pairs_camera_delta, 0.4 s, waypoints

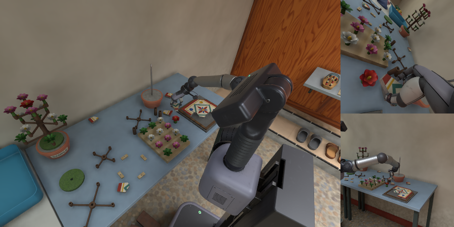R 36 -49 1157, -6 71 70, -99 7 -15, 22, tips 13 15 104, 12 61 105, 5 38 53, -8 36 47. Base. Camera 867, 5 -72 -69

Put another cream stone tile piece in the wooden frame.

position x=+106 y=+1 z=+12 rotation rx=+0.2 ry=-11.0 rz=-11.4 grip=-15 thumb thumb_x=+1 thumb_y=+15 thumb_z=-3 index index_x=+2 index_y=-14 index_z=-3 middle middle_x=+0 middle_y=+0 middle_z=+0 ring ring_x=+0 ring_y=+0 ring_z=+0 | base forward=+0 left=+0 turn_left=+0.0
